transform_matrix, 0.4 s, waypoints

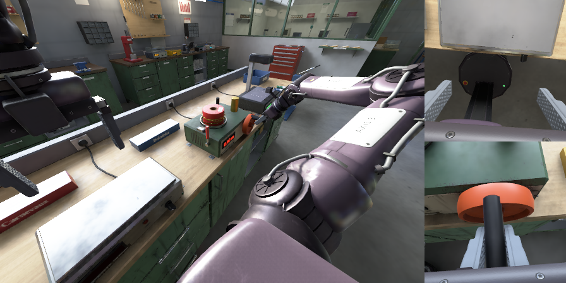R 306 -737 124, 57 0 -82, 0 -100 0, 22. L 370 -67 348, 0 0 -100, 0 -100 0, 110. Camera 105 -72 517, 47 -61 -63, -79 -61 0
right matrix: 0.822 -0.002 0.569 0.306 0.000 -1.000 -0.005 -0.737 0.569 0.004 -0.822 0.124; gripper: 0.022
left matrix: 1.000 0.001 -0.001 0.370 0.001 -1.000 0.002 -0.067 -0.001 -0.002 -1.000 0.348; gripper: 0.110

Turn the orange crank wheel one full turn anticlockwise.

right matrix: 0.823 -0.010 0.568 0.306 -0.010 -1.000 -0.005 -0.695 0.568 -0.002 -0.823 0.098; gripper: 0.018
left matrix: 1.000 0.000 0.000 0.371 0.000 -1.000 0.001 -0.067 0.000 -0.001 -1.000 0.348
